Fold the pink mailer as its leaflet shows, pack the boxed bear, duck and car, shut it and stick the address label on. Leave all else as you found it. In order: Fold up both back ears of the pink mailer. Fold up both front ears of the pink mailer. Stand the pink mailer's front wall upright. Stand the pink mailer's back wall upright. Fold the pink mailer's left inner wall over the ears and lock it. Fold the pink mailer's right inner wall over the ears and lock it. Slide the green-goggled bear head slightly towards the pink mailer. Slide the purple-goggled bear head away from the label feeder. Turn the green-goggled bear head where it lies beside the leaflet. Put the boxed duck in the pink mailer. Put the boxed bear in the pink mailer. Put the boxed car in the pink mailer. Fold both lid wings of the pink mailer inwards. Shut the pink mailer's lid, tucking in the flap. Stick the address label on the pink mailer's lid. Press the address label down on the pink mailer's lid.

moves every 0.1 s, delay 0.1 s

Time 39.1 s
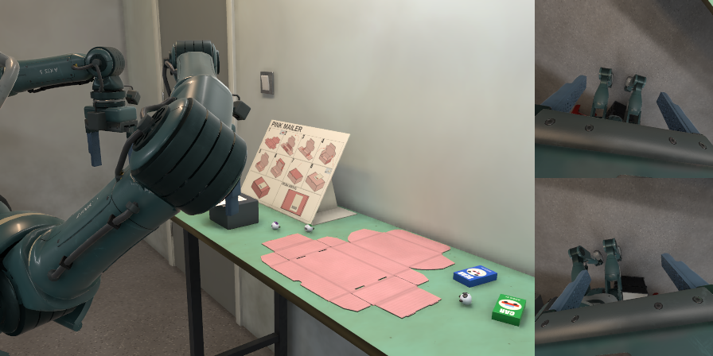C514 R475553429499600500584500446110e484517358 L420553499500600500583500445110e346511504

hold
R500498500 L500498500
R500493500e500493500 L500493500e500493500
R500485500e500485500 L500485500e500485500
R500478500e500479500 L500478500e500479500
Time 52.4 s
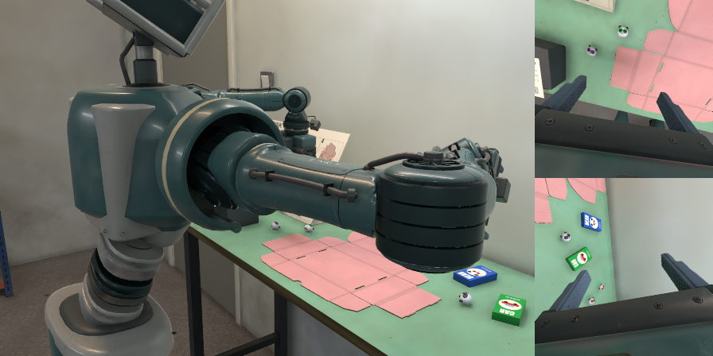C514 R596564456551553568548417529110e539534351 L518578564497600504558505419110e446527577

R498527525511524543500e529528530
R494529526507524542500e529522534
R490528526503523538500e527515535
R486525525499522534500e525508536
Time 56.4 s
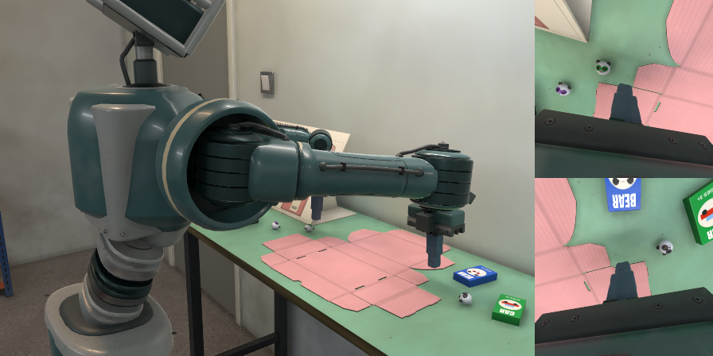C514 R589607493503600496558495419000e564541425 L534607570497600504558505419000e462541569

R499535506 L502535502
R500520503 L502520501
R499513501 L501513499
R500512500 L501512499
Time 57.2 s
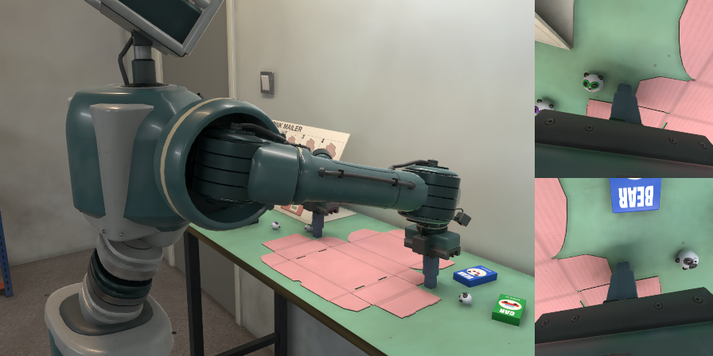C514 R588620495503600496558495419000e562547429 L535620571497600504558505419000e464547567

R494501511 L507501490
R493495513502500501500 L508495488498500499500
R495488509503500502500 L505488492496500498500
R495480508504500502500e503489497 L505480492496500497500e497488504
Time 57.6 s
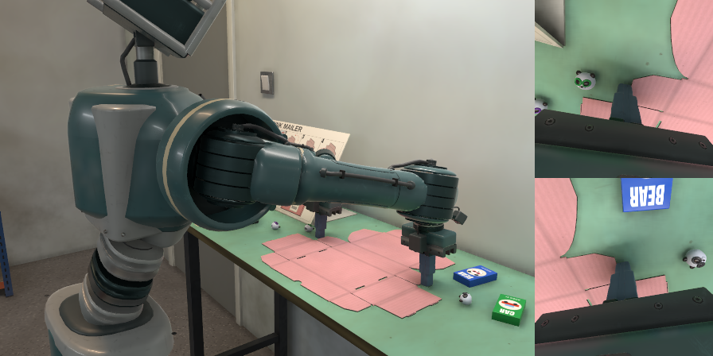C514 R587618498502600497558496418000e562547430 L536618569497600503558504419000e464547566

R493480509504499502500 L506480490497501497500
R496492505 L503492495
R501508498 L498508502
R503517495 L496517505
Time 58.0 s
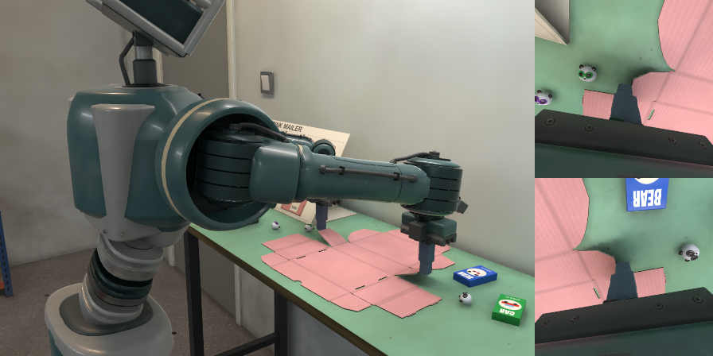C514 R587615498501600499558499419000e563545429 L537615568499600501558501418000e463544568

R503518495 L497518505
R501511498 L499511501
R498503503501500501500 L502503497499500499500
R496493506506500504500 L504493494494500496500
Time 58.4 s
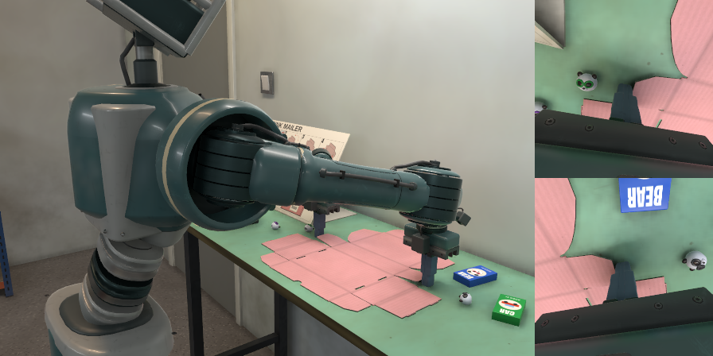C514 R587620498500600500559500419000e562548428 L536620569500600500558500418000e463547567

R495486507511500507500 L505487493489500493500
R492482511515500510500 L508483488485500490500
R490483515516500511500 L510483484484500489500
R487485520516500511500 L513485480484500489500
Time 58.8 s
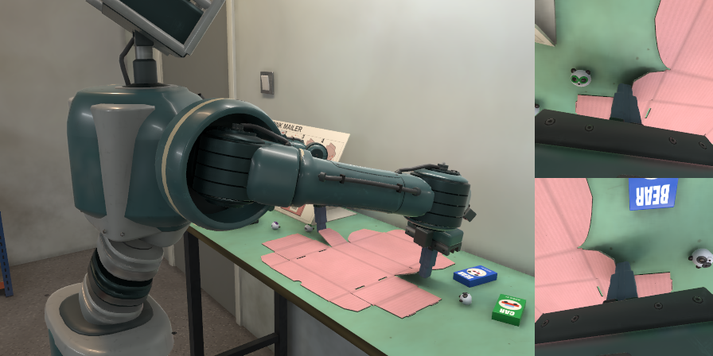C514 R585613501488598518557522420000e564548422 L538613566513598483557478421000e457548570

R484489524515500510500 L515489477485500490500
R485493524510500507500e498503502 L516493477489500493500
R484495524506500504500 L517494475494500496500
R483500525502500501500 L517500474
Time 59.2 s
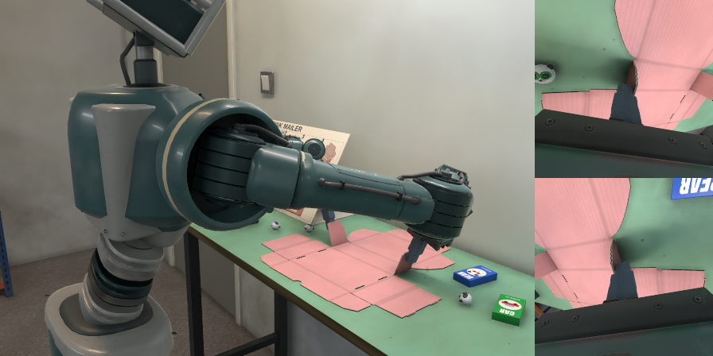C514 R578610510477592532554539425000e563550423 L545610556523592468553460425000e458550569

R483506525500500499500 L517506476501500501500e517498489
R486511522497500497500 L515511479504500502500e520499487
R487515519495500497500 L513514481505500503500e520502485
R490519515495500497500 L509519485505500503500e519506485
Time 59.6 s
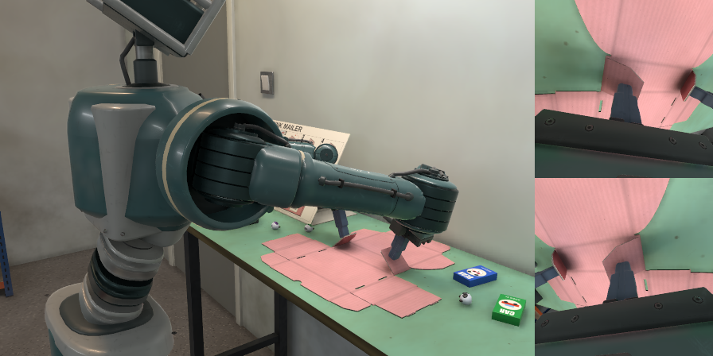C514 R572614519480594529555535424000e560551432 L552614547520594471554465424000e466551564

R493521511496500497500 L507520490504500503500e514507486
R497513505 L504514495e507503492
R498506502499500499500 Le503501497
hold
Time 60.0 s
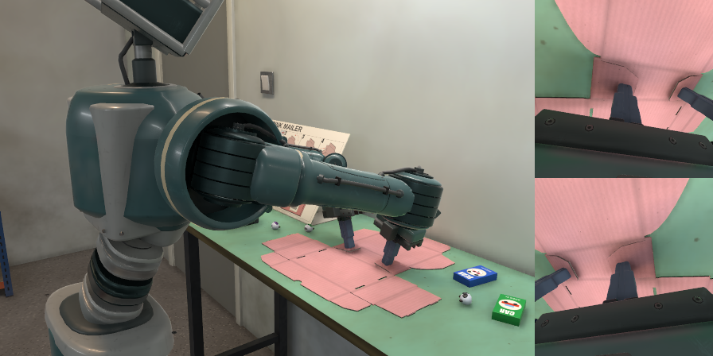C514 R570618522483595525556530423000e558552437 L554618545518595475555469423000e470551561

hold
R499490500498500500500 L499490500502500501500
R499475495496500498500 L495475501504500503500
R494463477493500496500 L476464504507500505500
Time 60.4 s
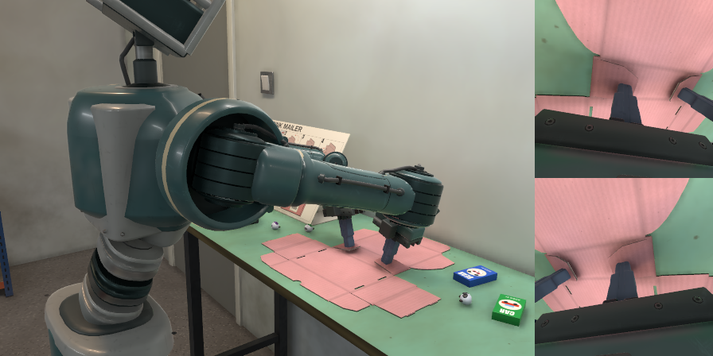C514 R570614522485596522556527422000e559549437 L553614545516596478556473422000e470549562

R486463456491500494500e516472462 L453464503509500507500
R480475442490500493500e514477452 L438476503510500507500
R476488436490500494500e510483451 L432489502509500507500
R473501434490500495500 L429501501509500507500
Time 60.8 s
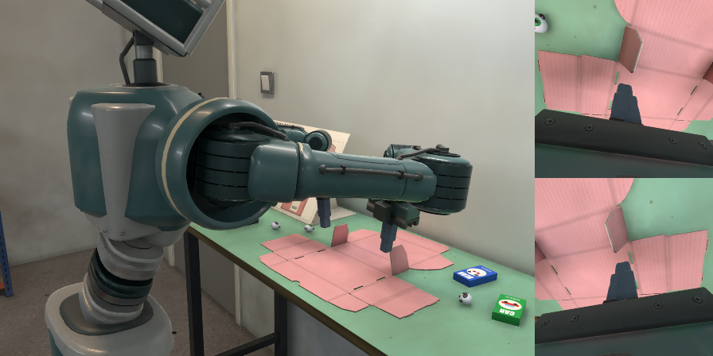C514 R563603500495599510558511419000e565540419 L530603545507599491558489419000e455540573

R472509435491500495500 L428509499508500507500e458495518
R473516437491500495500 L430516498508500506500e459498514
R474522440492500495500 L435522498507500506500e464502510
R482529459494500497500 L455529499504500504500
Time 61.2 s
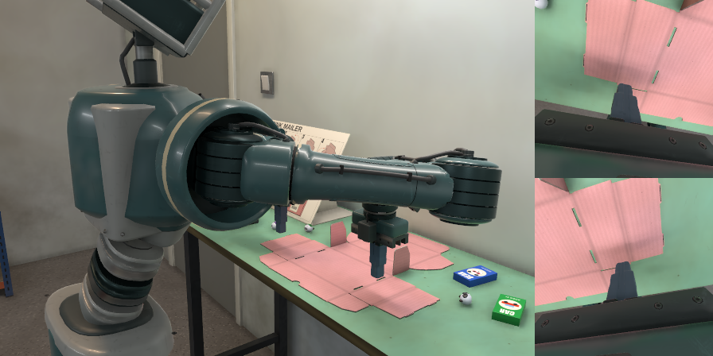C514 R552609473503600498558497419000e565540401 L502609544499600503558503419000e438540579

R492533481 L480532500
R498532495 L494532500500500501500
R499525500 L499525499
R499514501 L500514499
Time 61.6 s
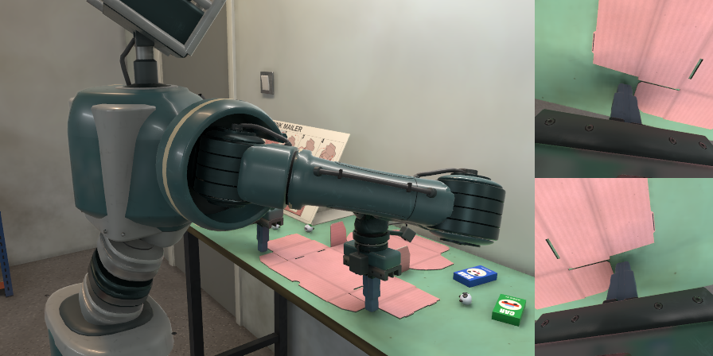C514 R550620468504600496558494419000e565545400 L497620544497600504558505419000e436545578

hold
hold
R494504503 L502505494
R490501506500500501500 L504501489
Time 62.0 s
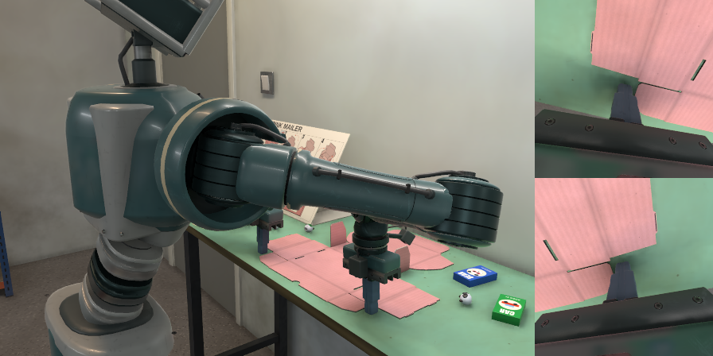C514 R550620468504600495558494419000e565545400 L497620544497600505558506419000e436545578

R488495508502499502500 L505495487498501499500
R492488506504499503500 L504488490496500498500
R494480507504500503500 L504480492496500497500
R493480509504500502500 L506480491
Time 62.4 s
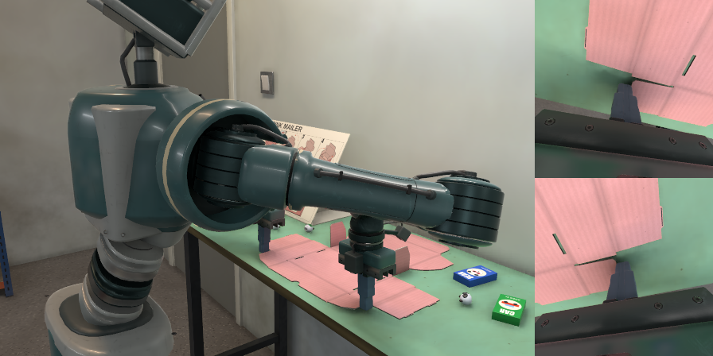C514 R548616470502600498558497419000e565544400 L498616541498600502558503419000e436544578

R497493504 L503493496497501498500
R502507498 L499507502
R504517494e498503493 L496516506e493503501
R504517495 L497517505
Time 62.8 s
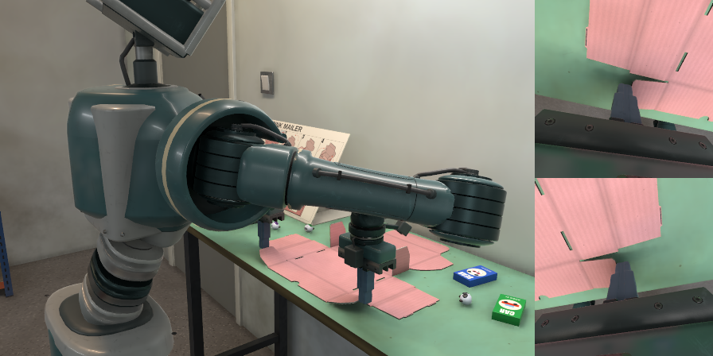C514 R548617469501600500558499419000e564544398 L497617541500600500558500418000e435544579

R501511499 L499511502
R498503503501500501500 L502504497
R496493506506500504500 L504493494495499496500
R496486507511500507500 L505486493489499492500
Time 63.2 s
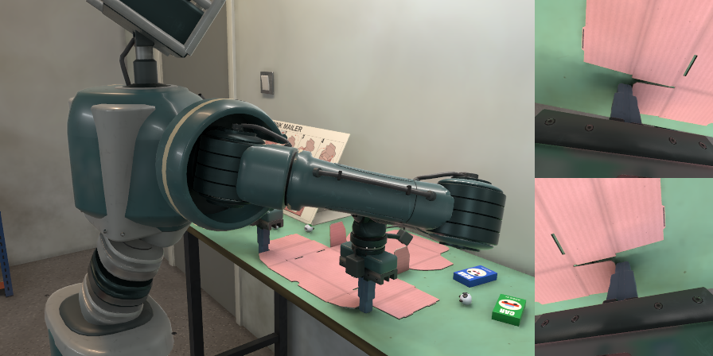C514 R548619470498600503558503419000e564545397 L497619541501600498558497419000e434545579

R493483511515500510500 L507482489485500490500
R490483515516500511500 L510483485484501489500
R487485519516500511500 L513485481484500489500
R484488523515499510500 L516489477485500490500
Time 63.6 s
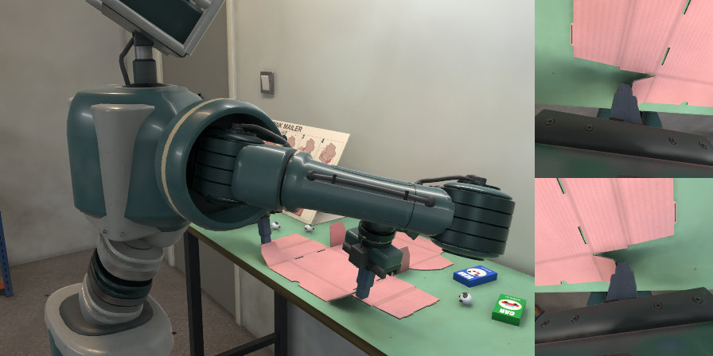C514 R544612475483596523556528422000e562544388 L501612536516596477556472422000e425544579

R485493524511500506500 L517492477489500493500
R484495526507500504500 L517494475494500495500
R483500526e506504524 L517500475498500498500e523503496
R484505524499500499500 L516506476501500501500
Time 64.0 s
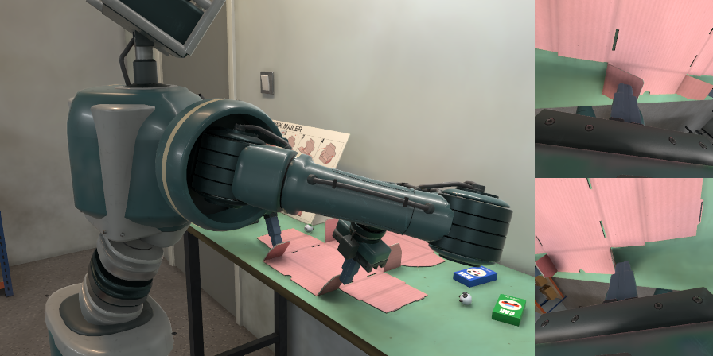C514 R537610485476592533554540426000e563547393 L508610526523592467553460425000e430546579

R486511522497500497500 L515511479503500502500
R487516519495500497500 L512516481505500503500
R490520514495500497500 L509519486505500503500
R494519510496500497500 L507519490504500503500
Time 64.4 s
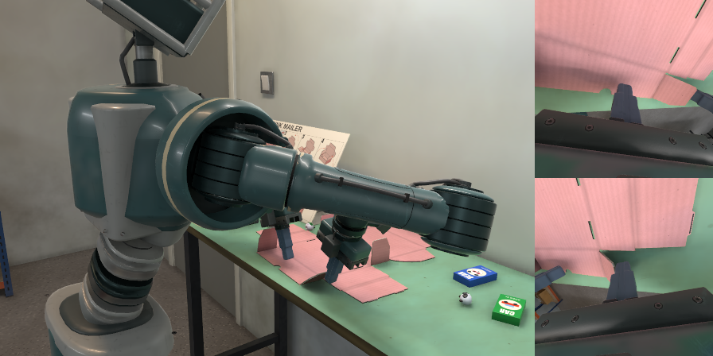C514 R531616493480594527555533424000e564550407 L514616518519594473555467423000e443550576

R497513505 L504513495
R499505501499500499500
R500501500
hold
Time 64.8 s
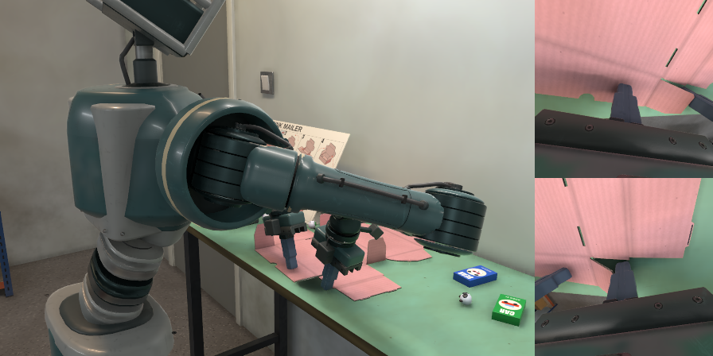C514 R530619494483595525556531423000e564552410 L515619517518595474555469423000e445551574

hold
R501485499498500499500 L499496501501500500500
R502470497496500498540 L499490502502500501500
R506456491493499495540e506471504 L499482502502500501500
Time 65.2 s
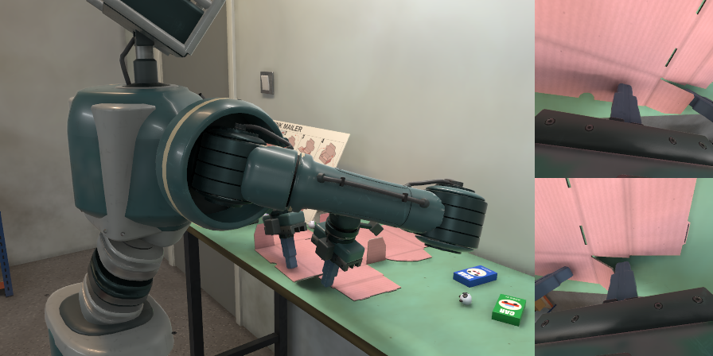C514 R531613493484596523556528422002e564549410 L514617517517596476555470422000e446550574

R509452485491496493540e506466503 L499477502503500502540
R507467487493485493540e504474502 L501477505503500502540
R504486492496474495540 L504478507504500502540
R502498496498469496540 L506482510507499501540
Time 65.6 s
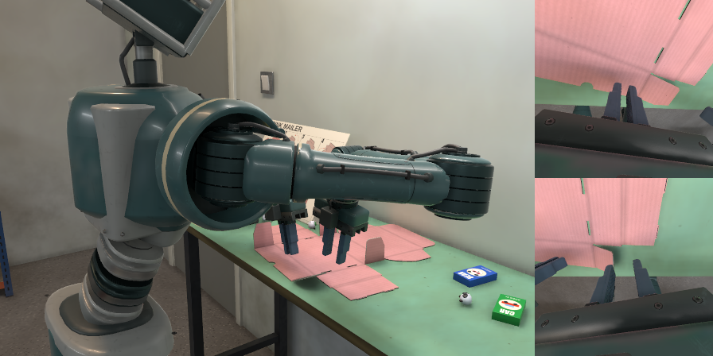C514 R534600488490599512573515433038e566538411 L515608519515597480556475421019e447545575

R502499497499468497540 L507486511510499500500
R501499496499467496538 L509489513512499499500
R502499496499467496500 L510491514512499499500e512485497
R502500495499468496500 L511493515512499499500
